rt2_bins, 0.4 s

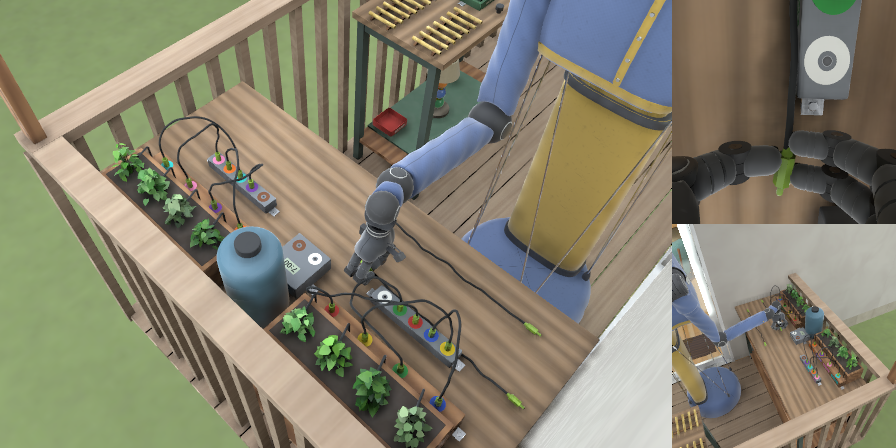R 745 -165 854, 7 -3 -100, 100 -2 7, 6, tips 0 -14 156, 15 13 158, -15 16 159. Base. Camera 1377 342 2195, -41 -41 -81, -70 71 0

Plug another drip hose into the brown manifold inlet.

0 114 135 172 155 57 92 255 128 129 127 128 127 128 128 127 128 128 128 128
